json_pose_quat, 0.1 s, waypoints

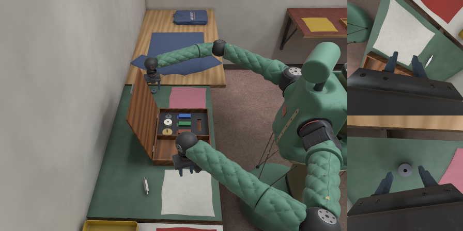R 941 -414 36, 0 -1 -100, -96 -27 0, 69. L 695 378 201, 0 0 -100, 94 34 0, 38. Base. Camera 689 1014 1189, 6 -71 -70, -100 -5 -3
{"right": {"position": [0.941, -0.414, 0.036], "rotation": [0.002, 0.796, -0.605, 0.001], "gripper": 0.069}, "left": {"position": [0.695, 0.378, 0.201], "rotation": [0.002, 0.576, 0.818, -0.001], "gripper": 0.038}, "base": [0.000, 0.000, 0.000]}

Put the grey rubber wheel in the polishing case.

{"right": {"position": [0.941, -0.414, 0.016], "rotation": [-0.001, 0.797, -0.605, -0.003]}, "left": {"position": [0.695, 0.379, 0.201]}, "base": [0.000, 0.000, -0.001]}
